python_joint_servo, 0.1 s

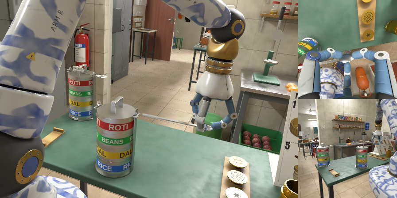R joints -2 24 -45 98 18 66 82, 433 -239 197, -2 1 -100, -65 -76 0, 27, tips 0 -22 133, 18 10 132, -19 11 133. Torso joints 496. Base. Camera -127 -288 474, 87 33 -37, 39 -92 9
arm.servo_j([-0.039, 0.425, -0.786, 1.714, 0.320, 1.159, 1.435])
arm.gripper.move(0.027)
arm.move_thumb(0.000, -0.022, 0.133)
arm.move_index(0.018, 0.010, 0.132)
arm.move_middle(-0.019, 0.011, 0.133)
torso.move(0.496)
base.move(0.000, 0.000, 0.000)

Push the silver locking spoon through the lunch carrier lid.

arm.servo_j([-0.063, 0.411, -0.786, 1.730, 0.309, 1.161, 1.455])
arm.gripper.move(0.024)
arm.move_thumb(0.000, -0.020, 0.132)
arm.move_index(0.017, 0.009, 0.132)
arm.move_middle(-0.018, 0.010, 0.132)
